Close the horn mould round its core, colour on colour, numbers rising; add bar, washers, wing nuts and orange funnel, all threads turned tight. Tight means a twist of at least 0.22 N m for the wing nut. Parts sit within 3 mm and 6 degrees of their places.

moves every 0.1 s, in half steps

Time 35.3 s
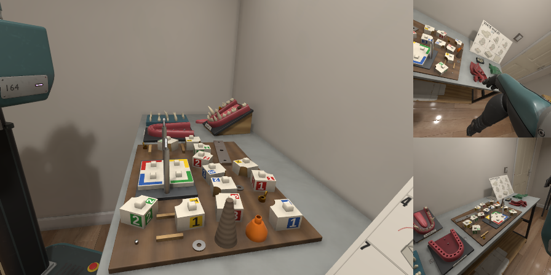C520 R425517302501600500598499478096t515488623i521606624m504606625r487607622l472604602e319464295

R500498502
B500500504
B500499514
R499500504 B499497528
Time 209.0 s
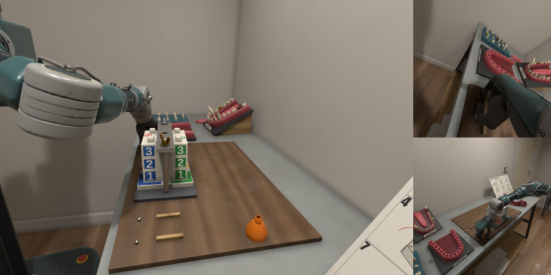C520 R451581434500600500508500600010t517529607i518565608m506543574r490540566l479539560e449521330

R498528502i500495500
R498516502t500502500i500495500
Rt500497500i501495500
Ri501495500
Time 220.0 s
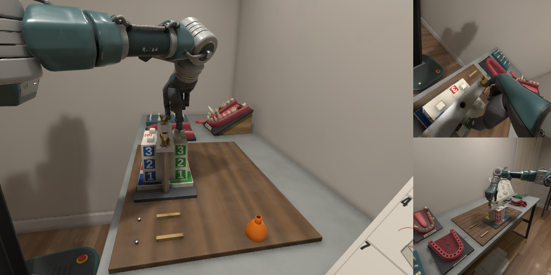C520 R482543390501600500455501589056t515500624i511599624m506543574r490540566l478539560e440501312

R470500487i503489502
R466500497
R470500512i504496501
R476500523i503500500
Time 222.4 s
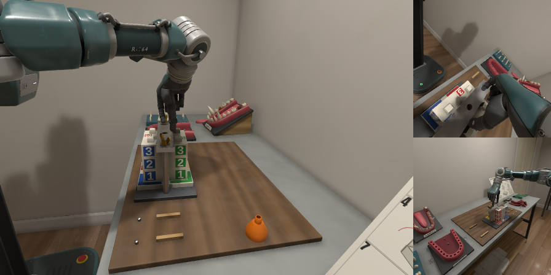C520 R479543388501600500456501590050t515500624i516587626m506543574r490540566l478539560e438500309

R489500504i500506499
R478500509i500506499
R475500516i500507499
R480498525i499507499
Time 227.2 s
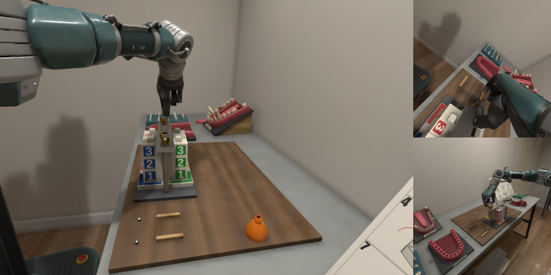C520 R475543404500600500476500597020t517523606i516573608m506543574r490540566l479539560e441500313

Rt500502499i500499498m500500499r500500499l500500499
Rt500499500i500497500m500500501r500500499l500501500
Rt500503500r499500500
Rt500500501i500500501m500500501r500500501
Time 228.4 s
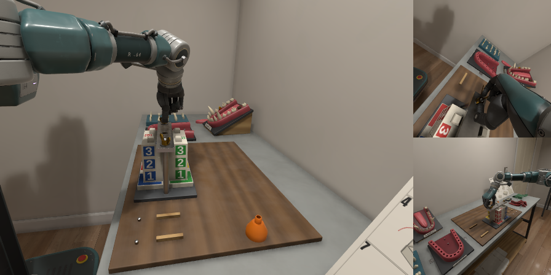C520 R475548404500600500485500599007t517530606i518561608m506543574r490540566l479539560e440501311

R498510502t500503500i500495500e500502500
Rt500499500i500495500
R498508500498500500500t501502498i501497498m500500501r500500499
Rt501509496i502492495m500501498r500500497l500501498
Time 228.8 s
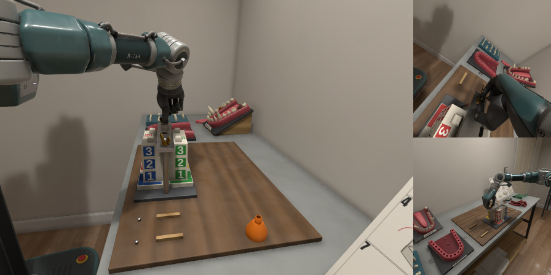C520 R475549404501600500485500599005t517530606i518558608m507543573r490540566l479539560e440501311

Rt502516492i503487491m500500497l501500497
R496506499t502516492i503486491m500500497r500500497l501501497
Rm500500497r500500497l501501497
Rm500500497r500500497
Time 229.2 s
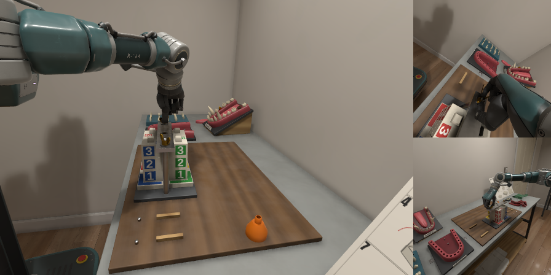C520 R475549404501600500485500599003t518533606i518559608m507544569r490540562l479540556e440501311

R498506502500502500500m500500497r500500497l500500498
R498506502500512500500t501514492m500500497r500500497l500500498
R498506502500526500500
R498506500498548500500m500500497r500501498l500501498
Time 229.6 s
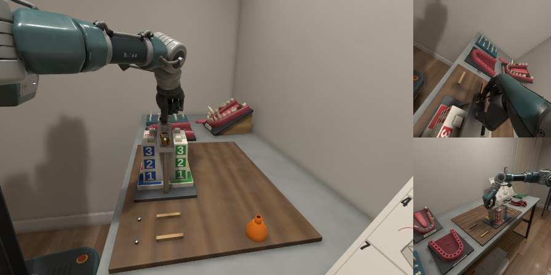C520 R475549404501600500495500600003t518533606i518559608m507544566r490540559l479540553e439501310

R498506500498568500500
R498506500500580500500
R498506500500582500500i503484490m500501499r499501498l500501499
R498506500500584500500
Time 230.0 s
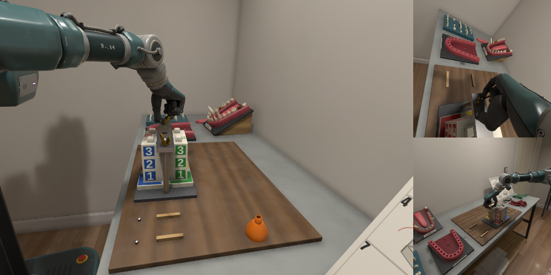C520 R475549403500600500548500588003t517533606i518559608m507544563r490541557l478541552e435500306

R498506500500586500500
R496506499500584500500m500501500r500502499
R498506500500578500500
R498506500500572500500t504516492i502482490
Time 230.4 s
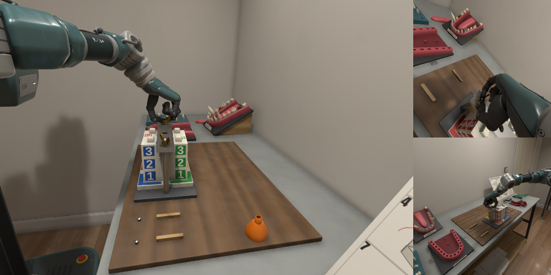C520 R475549403500600501589500545004t515533606i520559608m507545563r490543556l478542551e438499310

R498506500498566500500
R498506500498564500500
R498506498498562500500
R498508498498562500500e535496550
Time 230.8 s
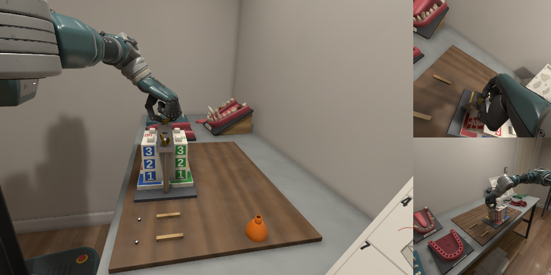C520 R475548403500600501600500500004t513533606i518558608m507545563r490543556l478542551e446499319

R496508497498562500500t508517491i504482489e533490551
R496508497498562500500e530494553
R494508497500562502500e526486555
R494508497500562502500e522468554
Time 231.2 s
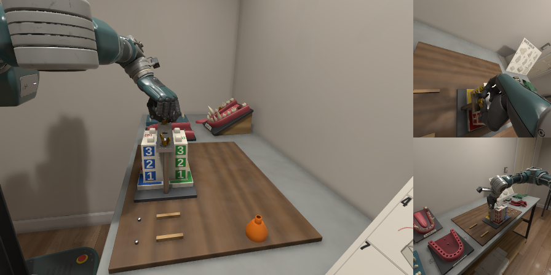C520 R475549403500600502590500457003t510534606i519558608m507545563r490543556l478542551e452496331

R494506497498558500500t512517490e517456549
R493506495498550500500e511462544
R493506495498536502500e506468529
R492506497498524502500e503476519
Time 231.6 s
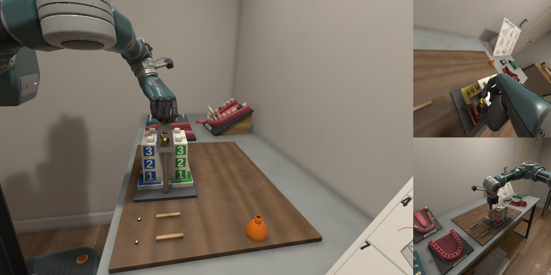C520 R475549403501600502571500430003t509534606i519558608m507545563r490543556l478542551e454487339

Rt514518490
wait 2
Rt509510495i501490494
Rt501501500i500499500
Rt500499500i500501500
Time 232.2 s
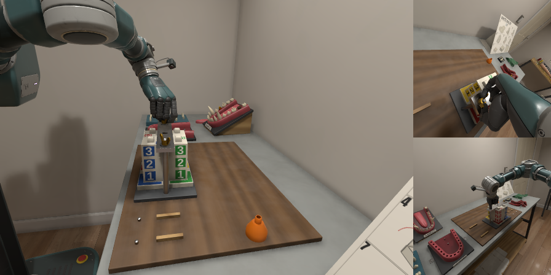C520 R475549403501600502568500427003t508534606i519558608m507545563r490543556l478542551e454486341

Rt500498500i500502500
Rt501497501i500503500
Rt501496501i499504501
Rt504491500i498512501m500499504r500499502l500499501
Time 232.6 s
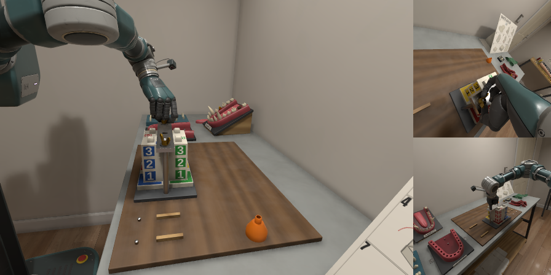C520 R474549403501600501568500426006t507531606i520558607m507545563r490543556l478542551e455486341

Rt507489501i498514502m500499506r500498506l501498505
R495502495t509490501i497515502m500500506r500499504l500499503
Rt510495500i497512502m500500506r500497504l501498504
Rt504502499i498503500m500499505r500498504l501498503
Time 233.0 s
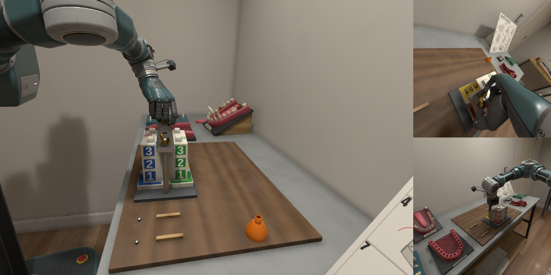C520 R474550402500600501567500426023t515520607i517572608m507545569r490541560l478540555e454486340

Rt501505499i500496499
Rt499506499m500500502l500500502
Rt499506499i501496500r500500502
Ri500498500
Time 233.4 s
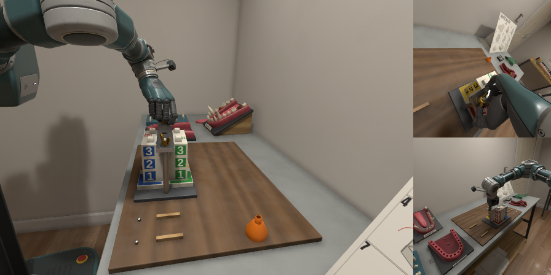C520 R474550403500600501567500426018t517523606i517570607m507544574r490539564l479538558e455486341

Rt500505499r500501501l500501501
R498492500r500501501e498490500
R498478500e494472499
R500462500t501503498i501497499e488452498
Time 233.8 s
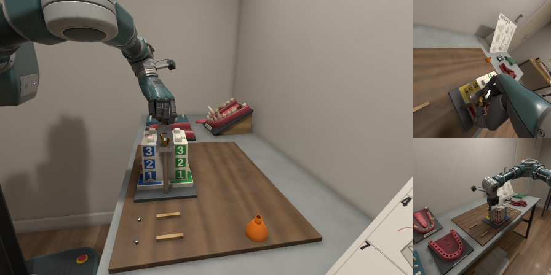C520 R474549403500600500567500426018t516524607i517569608m507544574r490540566l478539559e454484341

R500446500t501506497i501493498m500500497r500500497l501500498e482436499
R500440502t503509496i502490496e480438499
R500456502i501494498m500500497r500500497l501500497e482452497
R498478502t500497501i499505501m499500503r500500502l500500502e490476498
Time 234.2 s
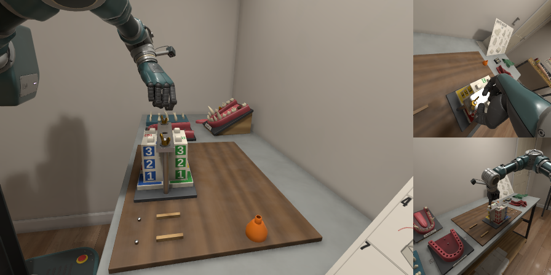C520 R474539402501600501567500426007t517530604i518562605m507544571r490540563l479539557e451472342

Rr500500502l500500502e496492499
Ri499505502m500500502
Rm500500501r500500501l500500501
hold
Rt501499501i500501502
Rt501494509i498509511
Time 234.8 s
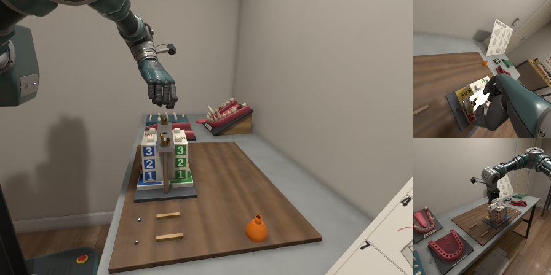C520 R474538403500600501567500426016t517525606i517569608m506544574r490540566l479539560e450470342

Rt501482517i498522517
Rt501472516i499529513
Rt500470507i500523504
Rt499481501
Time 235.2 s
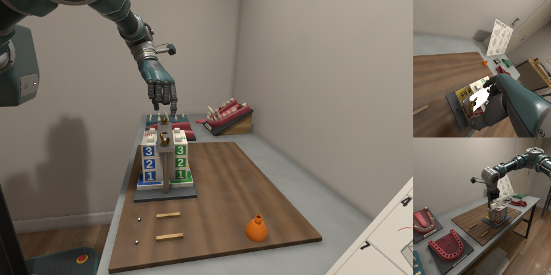C520 R474538403500600501567500426053t518502625i515596625m506544574r490540566l479539560e450471342

Rt497492499i500507499
Rt497497499
hold
hold
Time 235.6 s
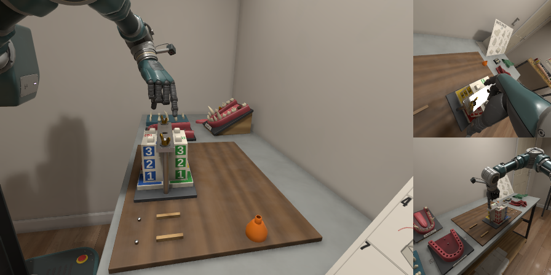C520 R474538403500600501567500426071t515489623i515606624m506544574r490540566l479539560e450471342

hold
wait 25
R498482500t500507501i500491502e492484497
R503466494502500498500t500513501i500485502e481466491
R513472480505500495500t500515501i500483501e479478468
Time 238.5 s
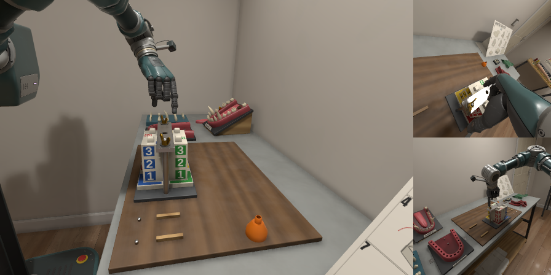C520 R474534402501600502567501426061t515495624i515597625m506544574r490540566l479539560e448467341

R526490460510500489500t500513500i500488500e480506444
R542512440512498486500t500513500i500488500e478534420
R554528427517496482500t500513500i500487500e472556405
R557536420517498480500t500513500i500488500
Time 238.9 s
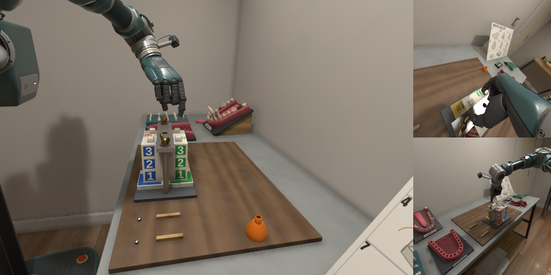C520 R484536390510599511568501427035t515512624i515580625m506544574r490540566l479539560e443473325

R559536418517498478500t500510500i500488500
R559538418519498479500t500509500i500495500
R559538418519498479500t500507500i500495500
R561538416519498479500t500502499i500495499
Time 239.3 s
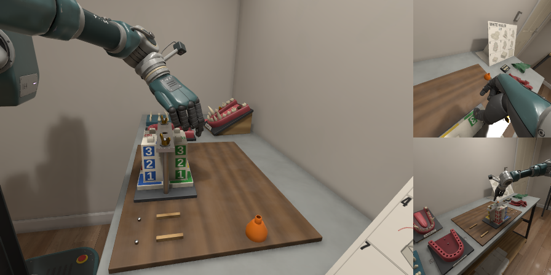C520 R498544373524594525570501428018t515523624i515570625m506544574r490540566l479539560e432487305

R561538416519498479500t501511497i502484496m500500497r500500498l500500498
R561538416519498479500t500499500i500499500m500499500r499500500l501500500
R561538416519498479500t501509498i501493498m500500499r500500499l500500499
R562538414519498479500t500496502i499507502m500500502r500500501l500500501
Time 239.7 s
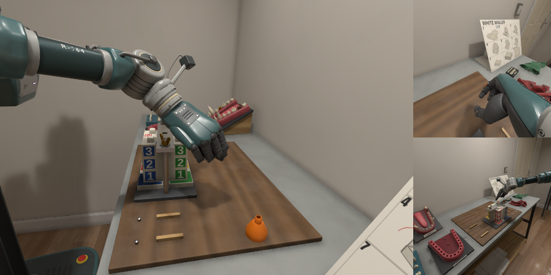C520 R513553355537584539571501430009t515528623i516562624m506543573r490540565l479539559e420498295

R561538416519498479500t500504500i500497500m500501500l500499500
R561538420519498479500t499496502i498506502m500500501l500500501
R558536426517498480500i499504501
R546530438515500484500
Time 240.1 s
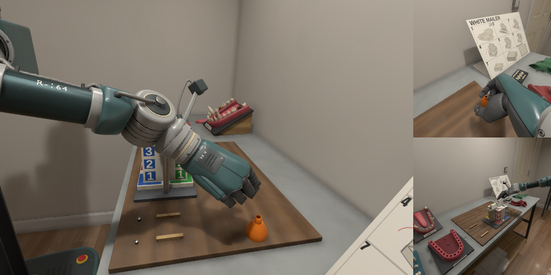C520 R526561337547572550573500431012t515527625i515565626m506544574r490540566l478539560e416502292

R535526455512500488500t500499500i500502500
R520524475507500493500
R507522491503500496500
R500512498
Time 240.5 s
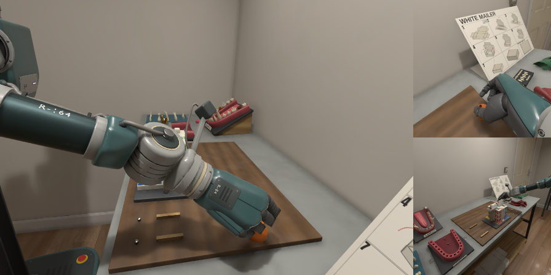C520 R532567330551567554573500432014t515527625i515567626m506543574r490540566l478539560e418503293

hold
R498498502
hold
hold
R497510504t500506500i500495500
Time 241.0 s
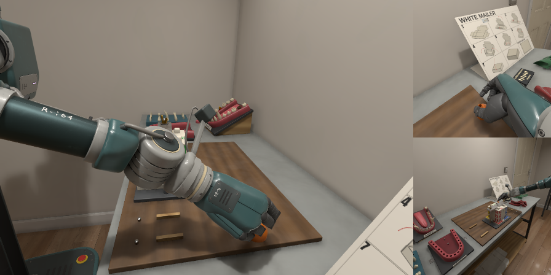C520 R532567330551566554573500431014t515527625i515567626m506543574r490540566l478539560e419503294

R497522506
R497524506t500506500i500494500
R497518504502500500500t500505500i500494500
R498510502t500505500i501494500
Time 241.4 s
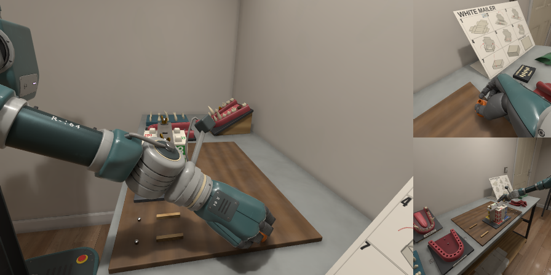C520 R532572331551566555573500431004t515533625i515561626m506543574r490540566l478539560e421504295

R498502502500500500500t500505500i501494500
Rt500503499i500496499
Rt501507497i501493497m500500498r500500499l501500498
Rt501511495i502488495m500500497r500500497
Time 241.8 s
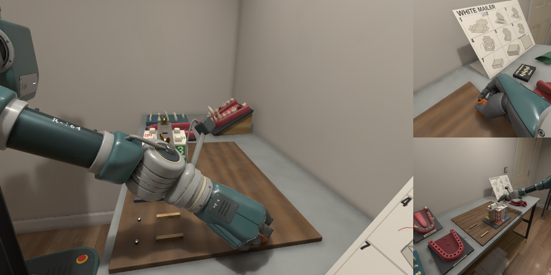C520 R532573331551566555573500431001t515535625i516558626m506544574r490540566l479539559e421504295

Rt501512496m500500497l501500497
R498496502498500502500m500500497r500500497
R499492504493500507500m500500497r500500497l501500497
R505488507486500512500m500500497r500500497e513496510
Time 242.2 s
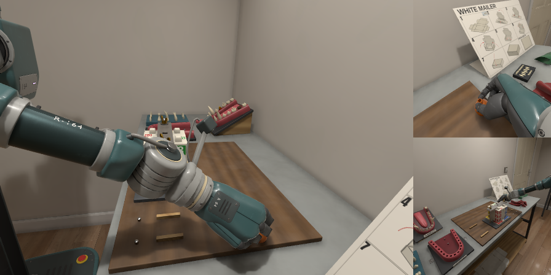C520 R532573331550568554573501431001t515535624i516557625m506544570r490540562l479539557e421503295

R512486514474500524500e530490519
R515486521462500535500m500500497r500500497l500500498
R520484527455500542500
R522490530450500547500
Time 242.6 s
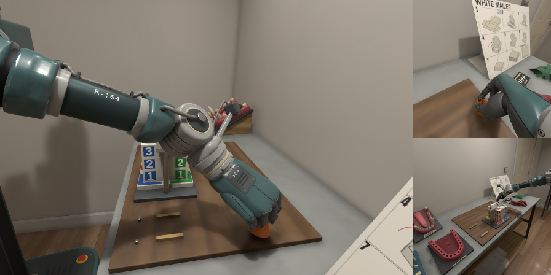C520 R535571334531589533572500431001t515535624i516558625m506544567r490540559l479539553e431499302

R524496530450500549500m500500497r500501498l500501498
R524500530450500547500
R520504527457500540500
R518510525467500531500m500501498r499501499l500501499
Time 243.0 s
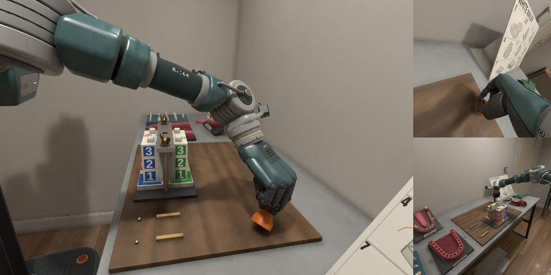C520 R540571339498600499572501431001t515535624i516558625m506544564r491540557l479540552e449496325

R515516521477500519500
R511518518486500510500
R510518512491500507500r500502500l500501500
R508520511493500505500
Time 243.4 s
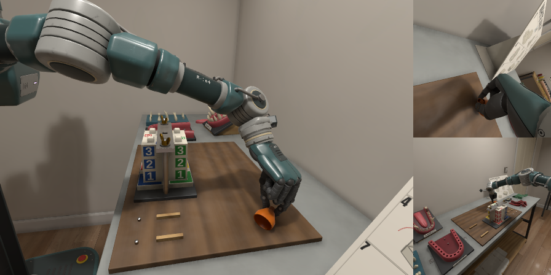C520 R543575342487598487572500431001t515535624i516558625m506545563r490542556l478541551e455500339

R506520511493500505500
R505518509493500505500
R501514506495500503500
R499508504498500502500
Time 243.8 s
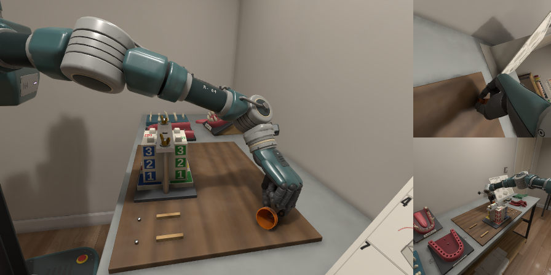C520 R544579344483597483572500431001t515535624i516557625m506545563r490543556l478542551e458504346

hold
hold
Rt501509498i501492498
R496500501t500503499i500497499
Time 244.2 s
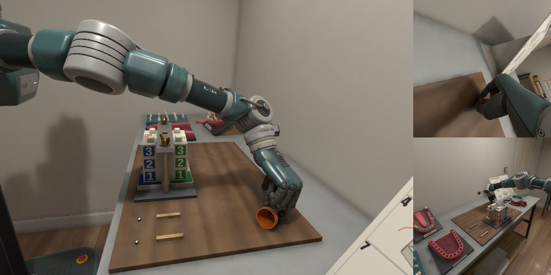C520 R544579344483597482572500431001t515535624i516557625m506545563r490543556l478542551e458505347

Rt500499500i500501500
R496496499t500499500i500501500
R496480499t500499500i500502500
R496458499t500498500i499503500
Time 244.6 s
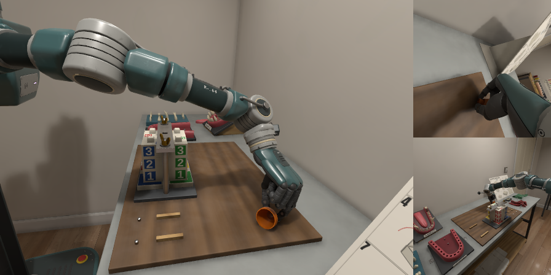C520 R544578344483597482572500431004t515533625i516559626m506545563r490543556l478542551e458504346

R494440499503500496500t500494500i499506500m500500502r500499501l500499501
R490436497509500491500t500489500i499511500r500498504l500500503
R486458488521500479500t500486500i499515500m500499507l500499504e469462424
R481486481533500467500t500486500i500515500m500497506r500498504l501497504
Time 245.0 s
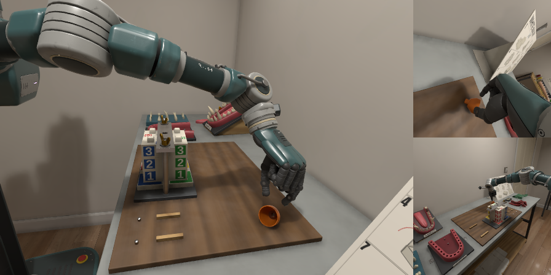C520 R544567343491599490572500431020t515523625i515570625m506545566r490541560l478541554e454496335

R474506474545500456500m500499507r500499505l501498504
R472512473552500449500m500500505
R473514478552500453500r500501503
R476514482544498460500r500500502l500500502
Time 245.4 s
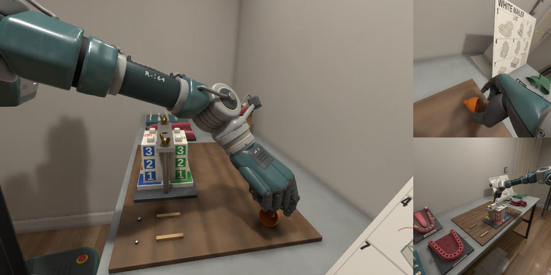C520 R539569339524594525572500431033t515514625i515580625m506543573r490540564l479539558e438498309

R483510489531498470500m500500501
R489506494519500481500r500500501
R494502499509500491500
hold
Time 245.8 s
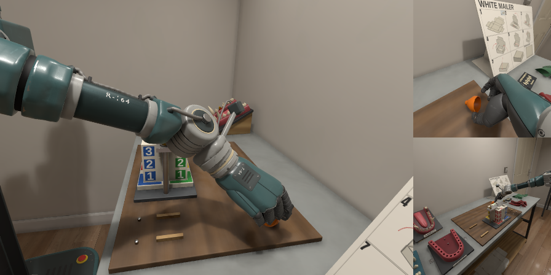C520 R538571338538584540573500431034t515513625i515580625m506543574r490540566l478539559e431502302

R496498499
hold
hold
hold
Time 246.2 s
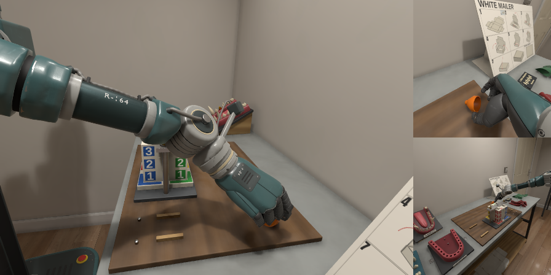C520 R538571337538584540573500431034t515513625i515580625m506543574r490540566l478539559e431502302

R505510507t500503500i500497500
R511522510500498500500t500505500i500495500
R507528509t500505500i500495500
R501524504t500505500i500495500e514502512
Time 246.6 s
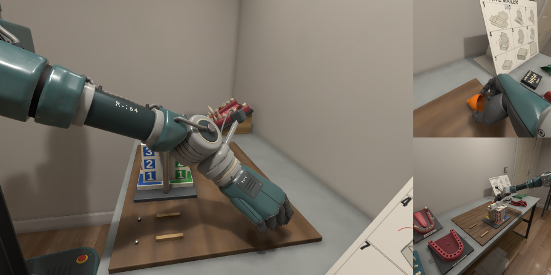C520 R540575339537584541573500432027t515518625i515575625m506543574r490540566l478539559e433503304

R498514502t500504500i500495500
Rt500504500i500495500
Rt500505500i500495500
Rt500502499i500498499
Rt501506499i501494499m500500499r500500499l501500499
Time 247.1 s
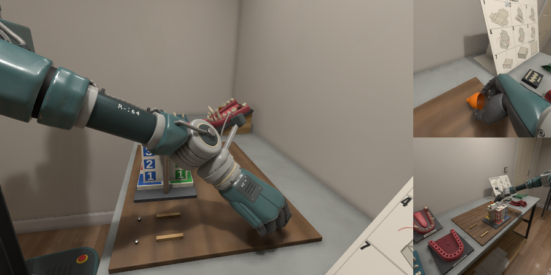C520 R540577339537584541573500432022t515521625i515572626m506543574r490540566l478539559e434503305

Rt500510498i501489498m500500497r500500497l501500497
R498496502t501512498i502488498
R498480502t501512497i501488497m500500497r500500497l501500497
R493460503498498500500t501513497m500500497r500500497l501500498
